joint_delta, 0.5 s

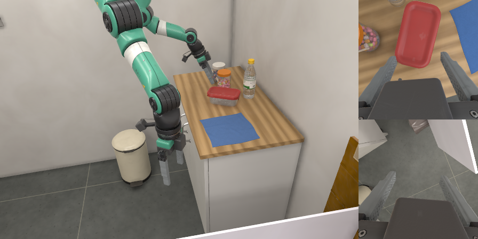R joints 31 49 6 0 -54 -31, 359 -419 198, 0 0 -100, 0 -100 0, 80. L joints 21 -17 89 0 -47 0, 235 289 151, 38 14 -92, 35 -94 0, 80. Torso joints 590. Base. Camera 654 -913 771, -38 73 -56, 91 42 -8

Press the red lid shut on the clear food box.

R500500499500501500500 L498478538500485502500 B500500500
